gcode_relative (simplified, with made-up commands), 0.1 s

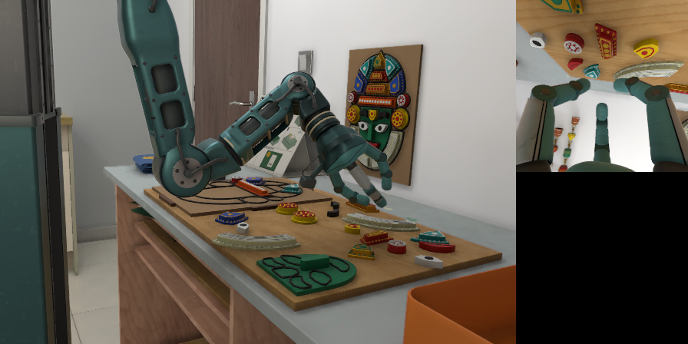R 506 -31 107, 67 -3 -74, 24 96 17, 39, tips 0 -28 153, 24 14 153, -24 14 153. Base. Camera 67 -801 302, 25 95 -18, 97 -25 3

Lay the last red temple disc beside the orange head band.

G91 G1 X2.0 Y-9.5 Z-5.6 A-0.8 B7.5 C2.0 S39.0
